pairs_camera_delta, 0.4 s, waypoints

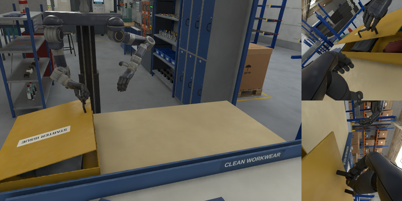R -417 -2 1365, 33 88 -33, 94 -28 19, 0, tips 15 42 124, 21 52 126, 4 59 125, -13 52 122, -28 52 109. L -193 -77 1503, -16 98 13, 35 -7 93, 60, tips 15 -9 124, 21 -84 125, 4 -84 126, -12 -85 122, -27 -86 109. Base. Camera 809, 4 -91 -41

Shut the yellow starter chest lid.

R: position x=+1 y=+26 z=+16 rotation rx=-1.1 ry=-1.6 rz=+3.7 grip=+1 thumb thumb_x=-1 thumb_y=+28 thumb_z=-14 index index_x=-1 index_y=-19 index_z=-10 middle middle_x=+0 middle_y=-9 middle_z=-4 ring ring_x=+2 ring_y=-5 ring_z=-2 little little_x=+0 little_y=+1 little_z=+0 | L: position x=-2 y=-1 z=+0 rotation rx=+0.1 ry=+0.0 rz=-0.3 grip=-1 thumb thumb_x=+0 thumb_y=+0 thumb_z=+0 index index_x=+0 index_y=+0 index_z=+0 middle middle_x=+0 middle_y=+0 middle_z=-1 ring ring_x=+0 ring_y=+0 ring_z=+0 little little_x=+0 little_y=+0 little_z=+0 | base forward=+0 left=+0 turn_left=+0.0
